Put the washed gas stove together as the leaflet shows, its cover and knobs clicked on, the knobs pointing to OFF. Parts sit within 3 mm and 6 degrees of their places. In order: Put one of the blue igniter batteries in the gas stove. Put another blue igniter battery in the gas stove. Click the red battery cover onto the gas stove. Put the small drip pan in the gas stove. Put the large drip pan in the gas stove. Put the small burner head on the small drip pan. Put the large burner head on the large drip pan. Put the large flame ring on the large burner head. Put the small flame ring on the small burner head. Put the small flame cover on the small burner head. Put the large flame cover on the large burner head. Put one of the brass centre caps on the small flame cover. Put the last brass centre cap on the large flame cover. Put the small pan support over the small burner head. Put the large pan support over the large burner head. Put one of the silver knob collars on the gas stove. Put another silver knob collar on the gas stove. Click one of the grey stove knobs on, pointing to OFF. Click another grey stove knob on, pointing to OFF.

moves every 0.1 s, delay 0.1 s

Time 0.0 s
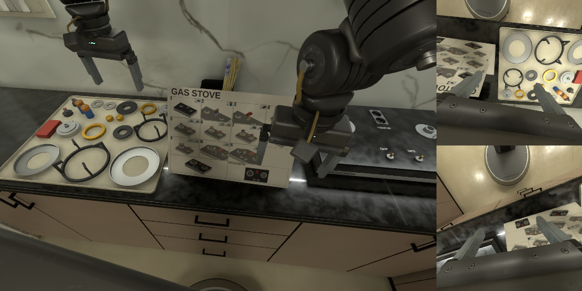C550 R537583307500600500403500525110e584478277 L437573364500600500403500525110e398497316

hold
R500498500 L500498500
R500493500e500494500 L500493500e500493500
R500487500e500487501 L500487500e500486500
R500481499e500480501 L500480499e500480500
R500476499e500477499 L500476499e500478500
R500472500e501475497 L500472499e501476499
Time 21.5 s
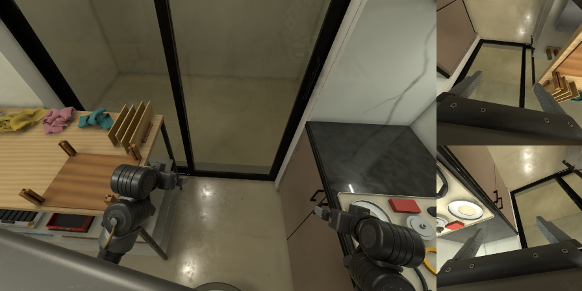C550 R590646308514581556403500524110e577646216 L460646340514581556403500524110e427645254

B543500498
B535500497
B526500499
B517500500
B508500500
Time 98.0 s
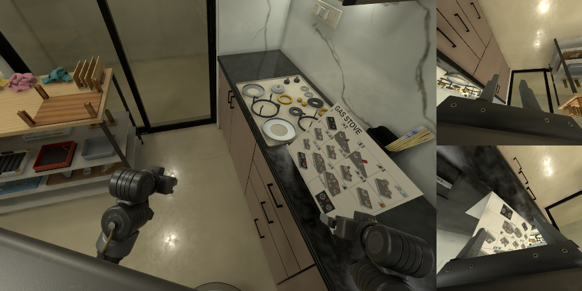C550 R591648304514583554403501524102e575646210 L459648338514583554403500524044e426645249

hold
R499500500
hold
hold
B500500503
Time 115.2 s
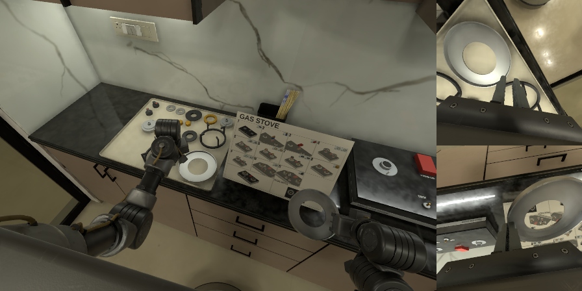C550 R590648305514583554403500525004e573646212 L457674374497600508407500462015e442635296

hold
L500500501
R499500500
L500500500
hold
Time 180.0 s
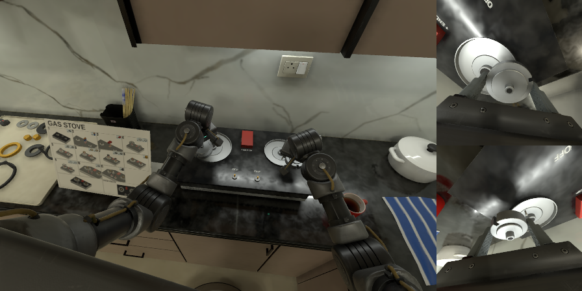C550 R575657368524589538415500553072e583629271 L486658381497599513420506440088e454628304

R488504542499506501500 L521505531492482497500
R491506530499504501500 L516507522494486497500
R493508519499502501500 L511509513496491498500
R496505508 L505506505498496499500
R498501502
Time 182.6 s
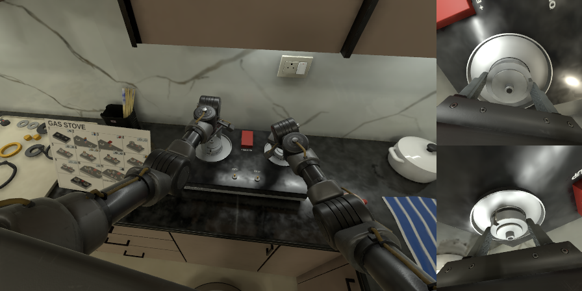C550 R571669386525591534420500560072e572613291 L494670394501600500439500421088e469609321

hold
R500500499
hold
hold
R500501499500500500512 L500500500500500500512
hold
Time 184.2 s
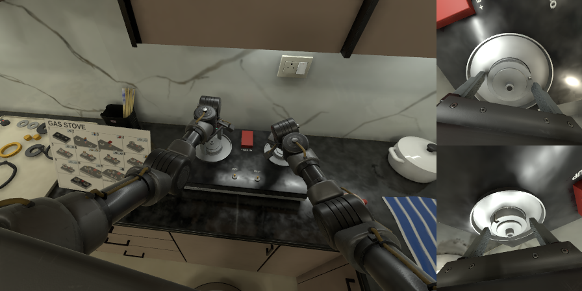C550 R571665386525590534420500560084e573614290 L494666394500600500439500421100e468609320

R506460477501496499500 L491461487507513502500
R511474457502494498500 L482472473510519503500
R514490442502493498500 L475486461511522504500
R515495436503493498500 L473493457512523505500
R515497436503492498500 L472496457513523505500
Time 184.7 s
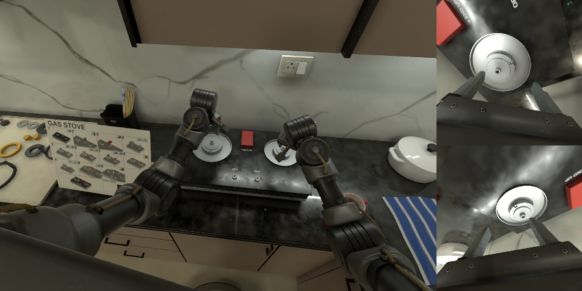C550 R575651371524589539415500553084e581625277 L488652385498599514421507439100e457623311

R515498437502492498500 L472498457512523505500
R515498437502492498500 L471498456512524505500
R515498437502492498500 L472497456511524505500
R514498437503492498500 L472497455511524505500
R514498438503492499500e483517436 L473497456512523505500e478518438
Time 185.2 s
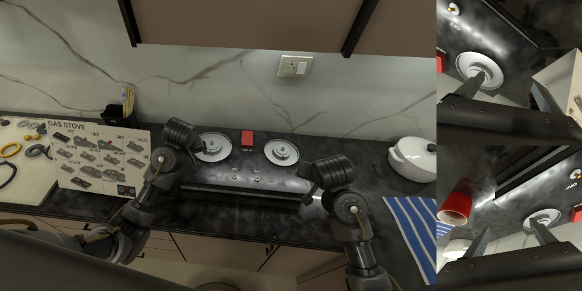C550 R582649338520586547408500540084e587640246 L474650363501593537403509478100e439640286

R514498443502492499500 L474497458512522504500e483514435
R512498450502493499500 L478497462510520504500e490509439
R509498459501494499500 L481497469508516504500
R508500468501495499500 L485498476507513503500
R506501479 L490499485505509502500
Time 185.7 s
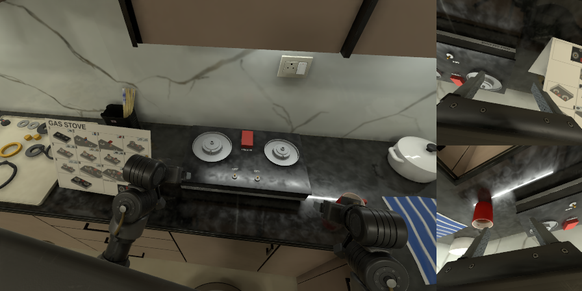C550 R589648311515584553404500527084e576646219 L462648343511585552401503516100e432646256

R504501490 L496500493
hold
R501500501500500500500
hold
R499500500
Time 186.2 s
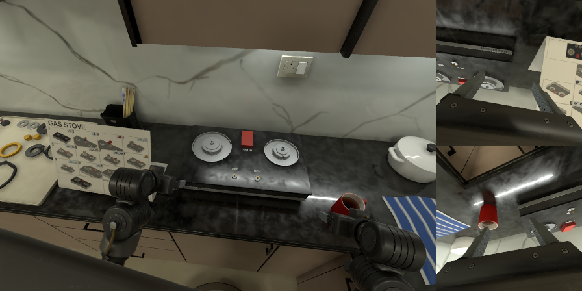C550 R590648305514583554403500525084e572646212 L459648338514583554403500524100e432646247

B500500498
R500500500 B500500493
B500500485
B500500476
R501500499 B500500468
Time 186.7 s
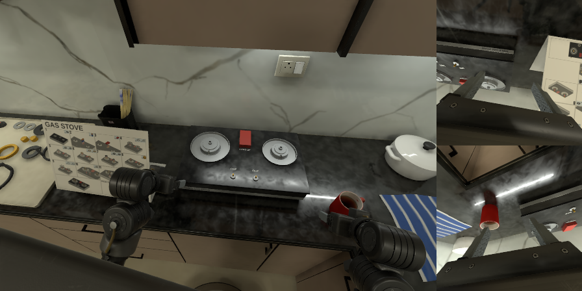C550 R590648305514583554403500525084e572646213 L459648338514583554403500524100e432646247

R501500499 L501500500 B500500461
B500500454
B500500447
L500500500500501500500 B500500440
R501500499 B500500435
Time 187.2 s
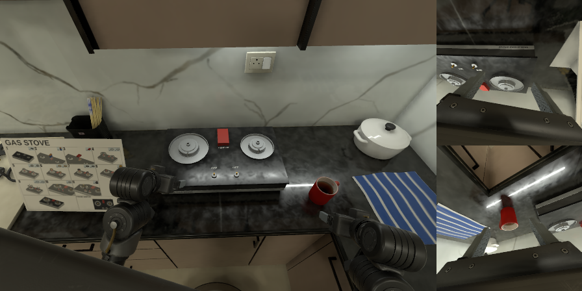C550 R590648305514583554403500525084e572646211 L459648338514583554403500524100e433646249

L501500500 B500500429
B500500424
B500500421
B500500419
B500500416
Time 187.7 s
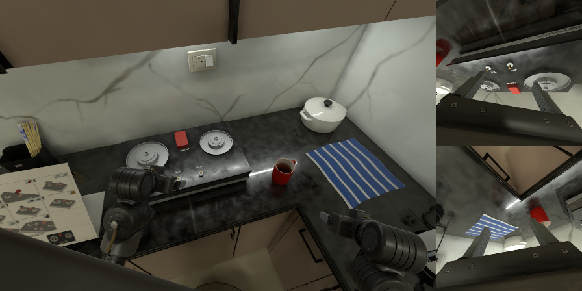C550 R590648305514583554403500525084e572646212 L459648338514583554403500525100e432646247

B500500414
B500500414
B500500414
B500500414
B500500416
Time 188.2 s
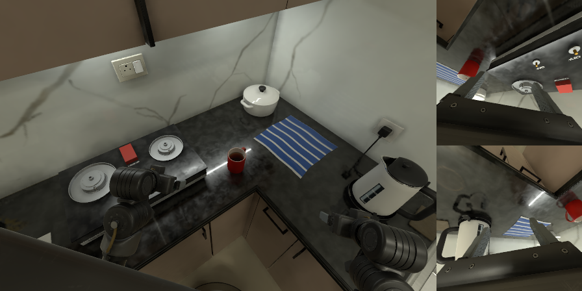C550 R590648305514583554403500525084e572646210 L459648338514583554403500525100e433646249

B500500417
B500500421
B500500425
B500500430
B500500435
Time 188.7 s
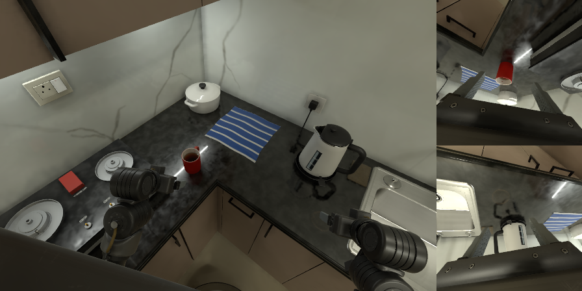C550 R590648305514583554403500525084e572646212 L459648338514583554403500525100e432646247

B500500441
B500500448
B500500454
R499500501 B500500461
L499500500 B500500469
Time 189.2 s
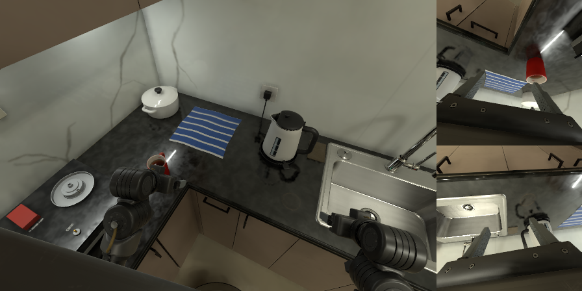C550 R590648305514583554403500525084e572646212 L459648338514583554403500525100e432646247

B500500476
B500500484
R499500500 L499500499500499500500
hold
hold
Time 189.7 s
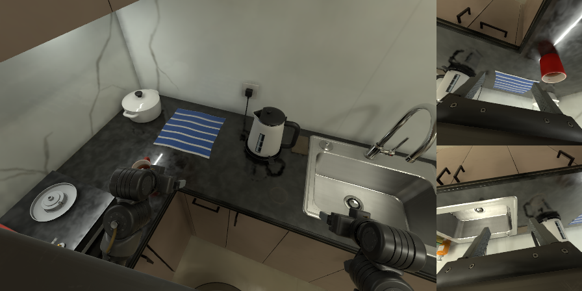C550 R590648305514583554403500525084e572646212 L459648338514583554403500524100e432646247

hold
hold
hold
B499500500
B496500500
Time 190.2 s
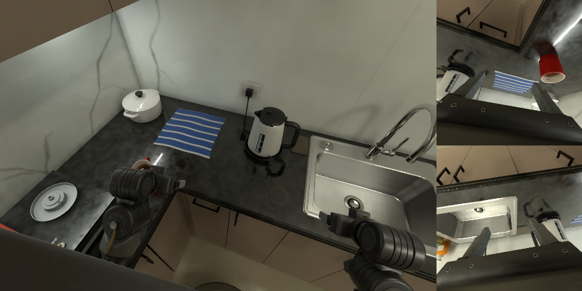C550 R590648305514583554403500525084e572646212 L459648338514583554403500524100e432646247

B491500500
B484500499
B478500499
B472500499
B467500499
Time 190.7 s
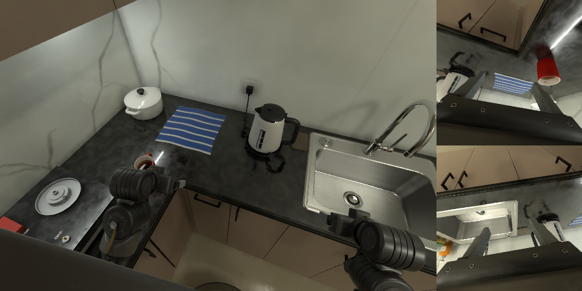C550 R590648305514583554403500525084e572646213 L459648338514583554403500524100e432646248

B462500499
B457500499
B452500499
B447500498
B443500498
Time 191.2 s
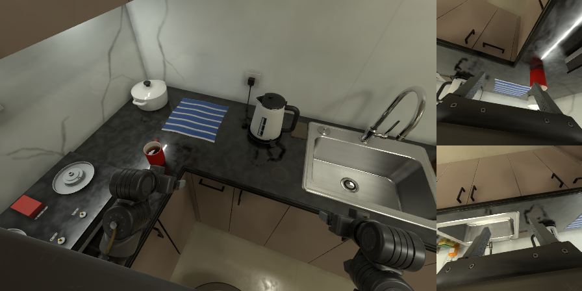C550 R590648305514583554403500525084e572646212 L459648338514583554403500524100e432646247

B438500498
B436500498
B433500498
B430500498
B427500498
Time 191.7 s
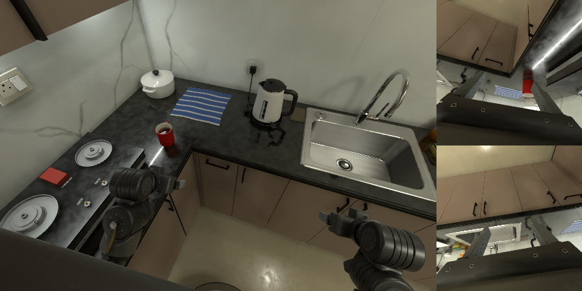C550 R590648305514583554403500525084e573646216 L459648338514583554403500524100e433646251

B425500498
B424500498
B424500498
B423500498
B423500498
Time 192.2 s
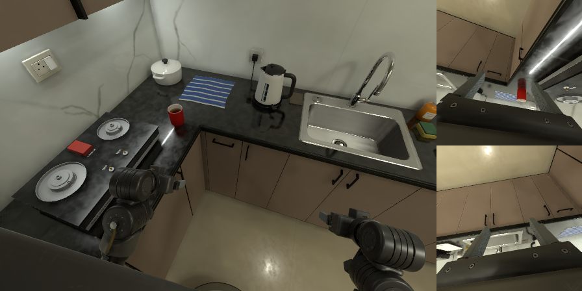C550 R590648305514583554403500525084e573646216 L459648338514583554403500524100e433646251

B423500498
B424500498
B426500498
B427500498
B431500498
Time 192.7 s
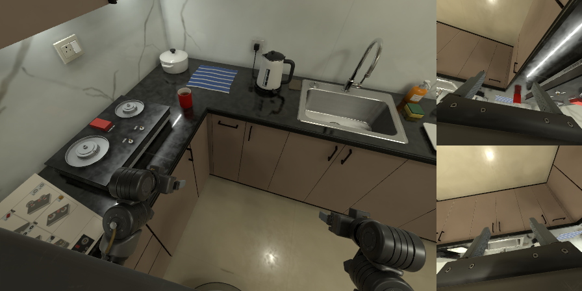C550 R590648305514583554403500525084e573646216 L459648338514583554403500524100e433646251

B433500498
B436501498
B440501498
B443500499
B447500501
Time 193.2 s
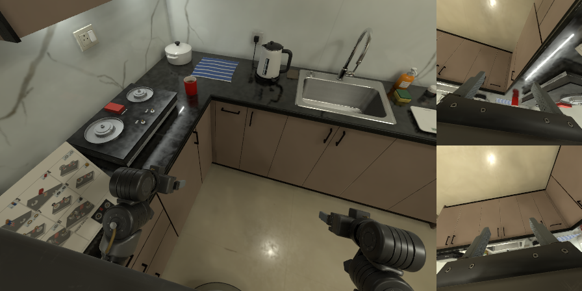C550 R590648305514583554403500525084e572646213 L459648338514583554403500524100e432646248

B453500500
B457500499
B462500499
B468500499
B473500499
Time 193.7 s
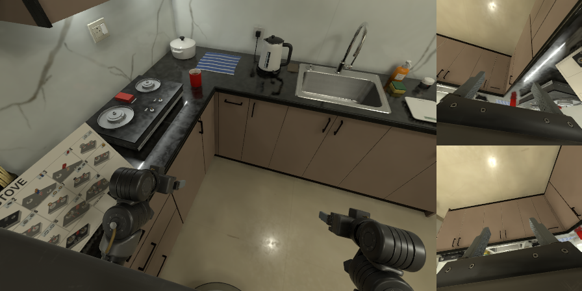C550 R590648305514583554403500525084e572646213 L459648338514583555403500524100e432646248

B479500499
B485500499
B491500500
hold
B499500505
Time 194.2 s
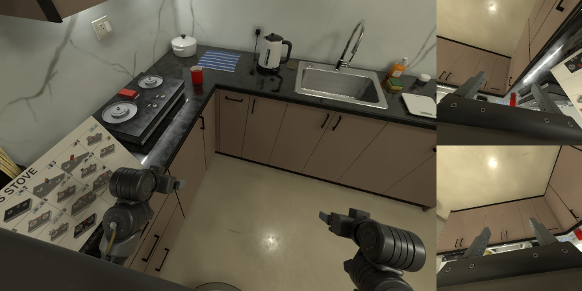C550 R590648305514583554403500525084e572646213 L459648338514583555403500524100e432646248

B500500512
B500500522
B500500531
R499499500 L498500499 B500500538
R499500501 B500500546
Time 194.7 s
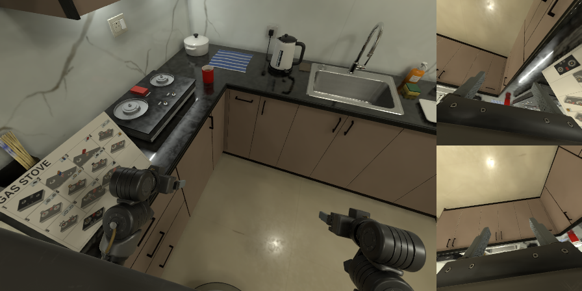C550 R590648305514583554403500525084e572646213 L459648338514583554403500524100e432646247

B500500552
B500500559
B500500565
R499499500 B500500571
B500500574
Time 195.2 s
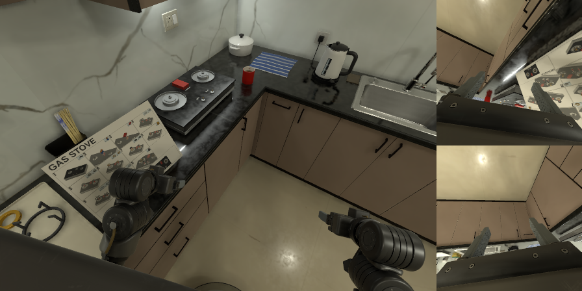C550 R590648305514583554403500525084e572646211 L459648338514583554403500524100e432646249

L499500500 B500500578
B500500581
B500500584
B500500587
R499500500 B500500586
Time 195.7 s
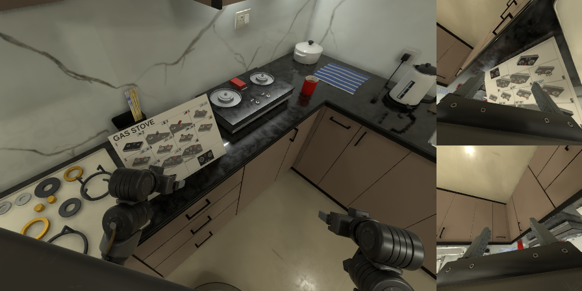C550 R590648305514583554403500525084e572646213 L458648338514583554403500524100e432646247

B500500587
B500500585
B500500583
B500500580
B500500575
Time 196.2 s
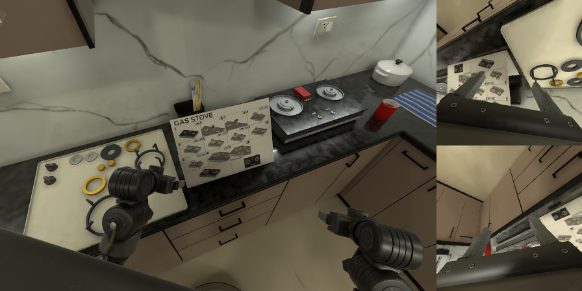C550 R590648306514583554403500525084e572646213 L458648338514583554403500524100e432646247

B500500571
B500500565
R501500499 B500500560
B500500554
B500500547
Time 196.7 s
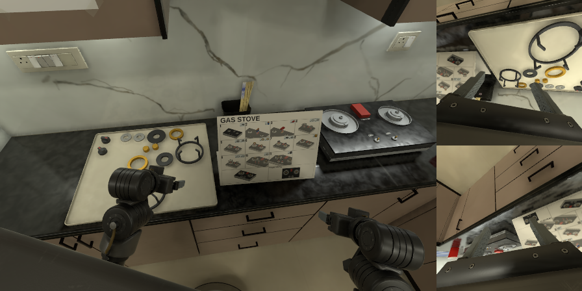C550 R590648305514583554403500525084e572646213 L459648338514583554403500524100e432646247

L501500500 B500500539
B500500531
B500500523
R501500499 B500500514
L501499500 B500500506
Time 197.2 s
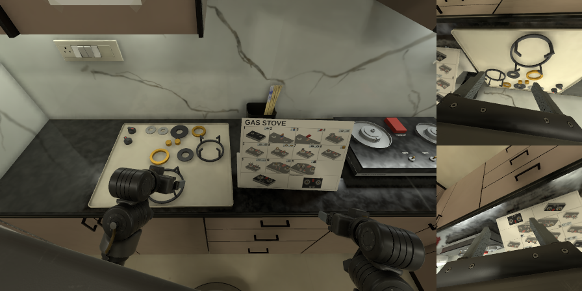C550 R590648305514583554403500525084e572646212 L459648338514583554403500524100e432646247

hold
hold
hold
L495505512499499500507
L489511525497499501500
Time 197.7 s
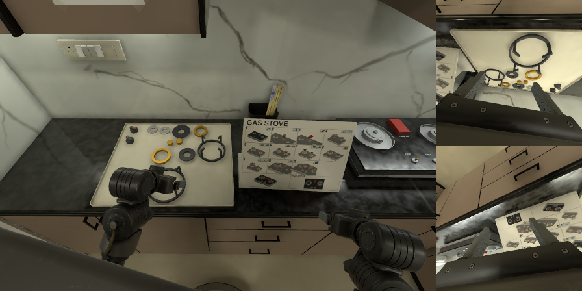C550 R590648305514583554403500525084e572646213 L458648340514583554403500524100e432646249

L484516538495498501500
L480519546495498501500
L478521550494498501500
L477522551494497502500
L477521551494497502500
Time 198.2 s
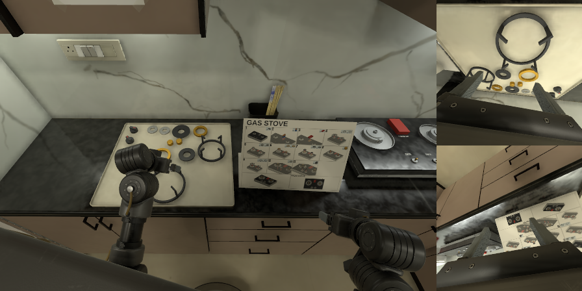C550 R590648305514583554403500525084e572646212 L448659362511588546402501521107e444645269

L475521551495497502500
L476521551495497502500
L478520549495497502500
L481516543495498502500
L484514536496498501500
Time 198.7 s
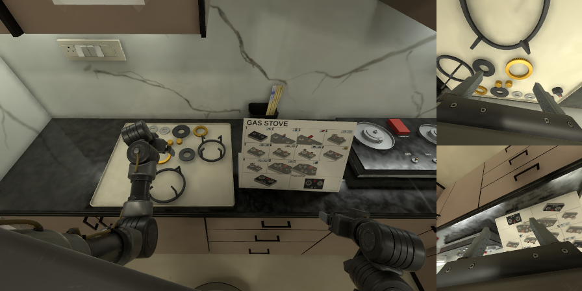C550 R590648305514583554403500525084e572646212 L438669387507593537401500517107e446636293

L486511529497498501500
L489508521498499501500
L494504512
hold
hold
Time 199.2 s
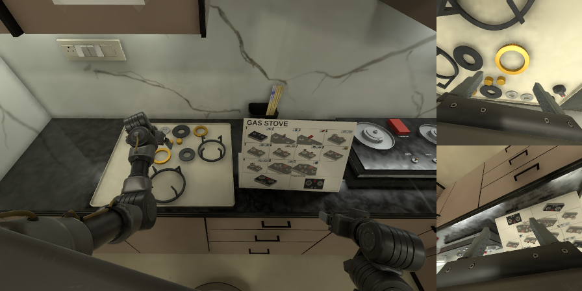C550 R590648305514583554403500525084e572646212 L433673397505594534401500515107e445631303

hold
hold
hold
L499513500
L499526500
L499533499
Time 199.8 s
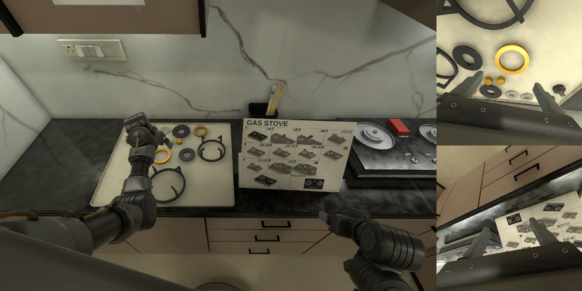C550 R590648305514583554403500525084e572646212 L433676397505594534401500515107e446631303

L500530500500499500500
L500524499
L500517500
L500511500500500500500
L500507500
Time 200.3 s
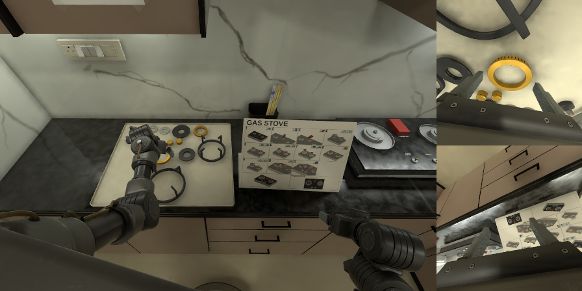C550 R590648305514583554403500525084e572646212 L433689397505594534401500514107e447631303

L500504499
L500502499500500500479
hold
hold
hold
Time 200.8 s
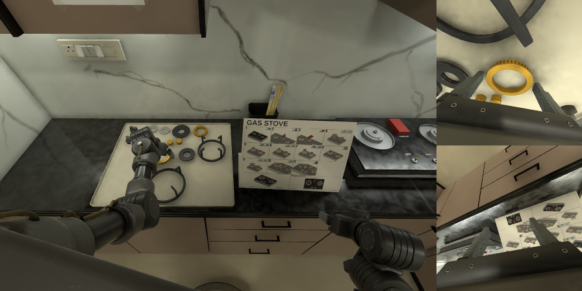C550 R590648305514583554403500525084e572646212 L433691397505594534401500514092e447631303

hold
hold
L500500500500500500494
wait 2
L500488500
L500474500
L500457499501501500500
L502448494502501500500
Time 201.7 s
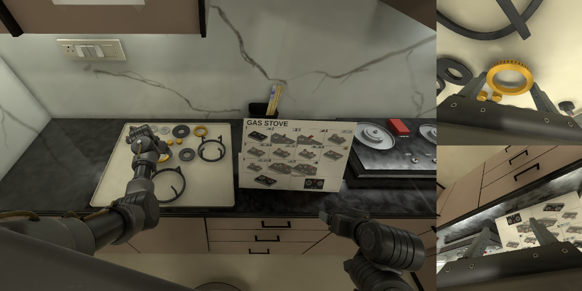C550 R590648305514583554403500525084e572646212 L433686396505594534401500514091e447631302

L510450478504502499500
L518459461505502499500
L523469449506502499500
L525476444506503499500
L525480442506503498500
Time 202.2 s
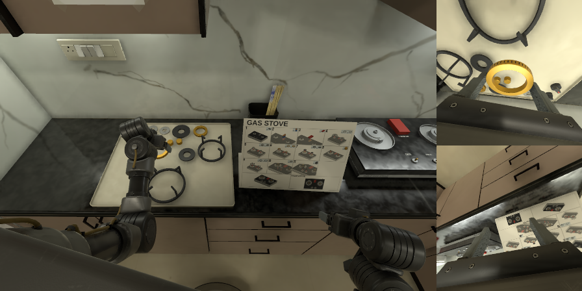C550 R590648305514583554403500525084e572646212 L440663380507591541402500517091e445641283

L526480442506503498500
L525480443506503498500
L524481445506503499500e477508450
L522483450505502499500
L519485457504502499500
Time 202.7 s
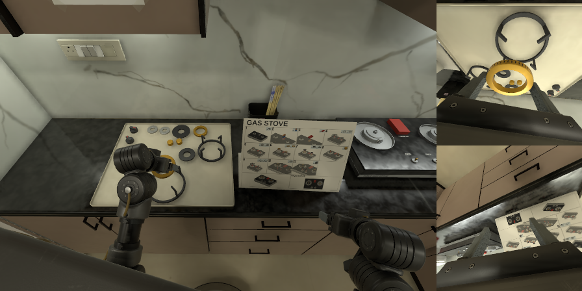C550 R590648305514583554403500525084e572646212 L451653354511586550402500522091e440646261

L515488466503502498500
L512491475
L507494486502501499500
hold
hold
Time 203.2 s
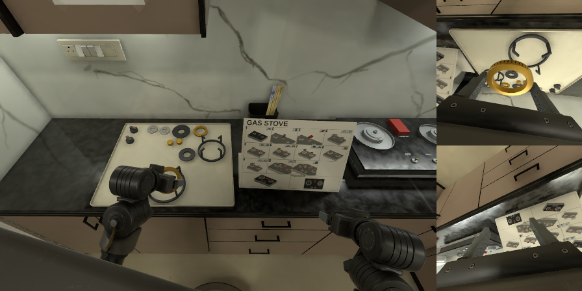C550 R590648305514583554403500525084e572646212 L459648338513583554403500524091e430646248

L500500500
hold
hold
B500500501
B500500504
B500500511
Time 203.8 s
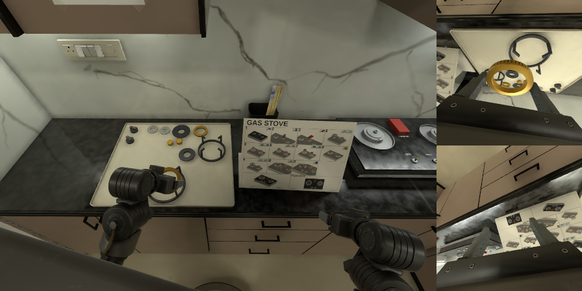C550 R590648305514583554403500525084e572646212 L459648338514583554403500525091e430646248

B500500520
B500500528
B500500536
R499500500 L499499499 B500500543
B500500550
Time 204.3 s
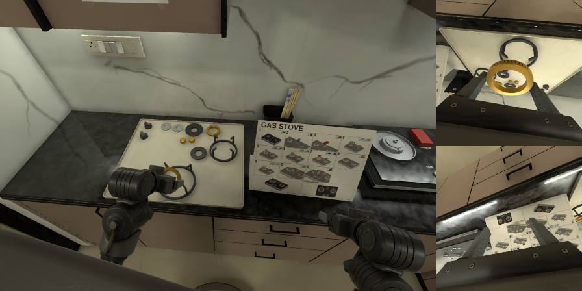C550 R590648305514583554403500525084e572646212 L459648338514583554403500525091e430646248

B500500556
L499500500 B500500563
R499499501 B500500568
L499499499500499500500 B500500573
B500500577
